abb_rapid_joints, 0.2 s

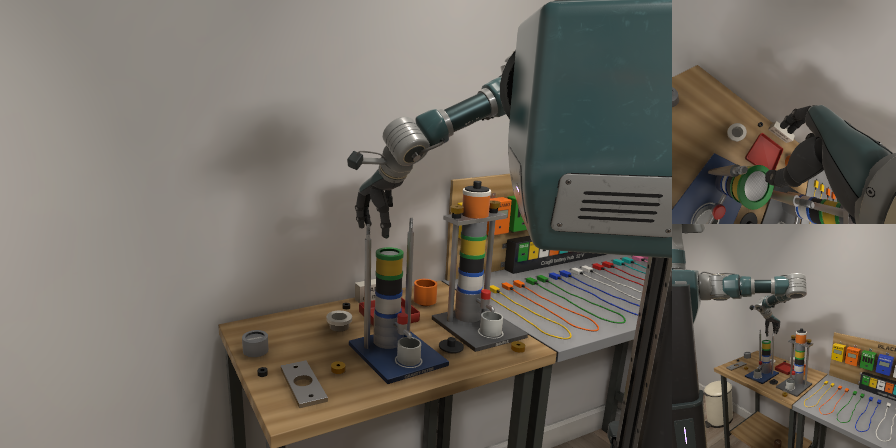R joints 73 106 -99 127 -142 65 -90, 335 -479 266, -5 -2 -100, 63 -77 -1, 71, tips 15 3 124, 24 90 126, 6 90 125, -10 40 65, -21 39 59. Torso joints 856. Base. Camera 169 578 595, 22 -93 -29, -97 -23 -1
MoveAbsJ [72.7,105.6,-99.0,127.0,-142.4,64.6,-89.6], vmax, fine, tool0;
g_MoveTo 71.4;
Set_thumb [15.1,3.4,124.5];
Set_index [24.3,89.8,125.5];
Set_middle [6.4,89.7,125.2];
Set_ring [-9.6,40.4,64.8];
Set_little [-21.0,39.2,58.8];
Set_torso [856.0];
Set_base [0.0,0.0,0.0];

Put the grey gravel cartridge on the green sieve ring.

MoveAbsJ [72.7,99.3,-97.3,121.9,-140.9,66.2,-89.5], vmax, fine, tool0;
g_MoveTo 71.8;
Set_thumb [15.2,3.4,124.5];
Set_index [24.2,90.0,125.5];
Set_middle [6.3,90.3,125.2];
Set_ring [-9.6,40.4,65.5];
Set_little [-20.9,39.7,58.6];
Set_base [-0.1,0.0,0.0];
